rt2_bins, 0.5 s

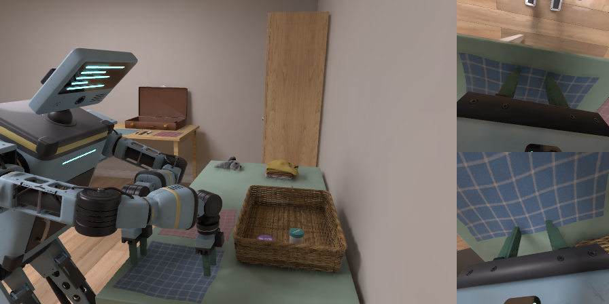R 602 -50 25, 5 -1 -100, 6 100 -1, 48. L 363 -38 23, 0 -1 -100, 7 100 -1, 48. Base. Camera 816 -916 622, -18 95 -25, 98 19 1

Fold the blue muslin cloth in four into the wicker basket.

0 128 128 122 128 128 128 144 128 128 122 129 129 128 144 128 128 128
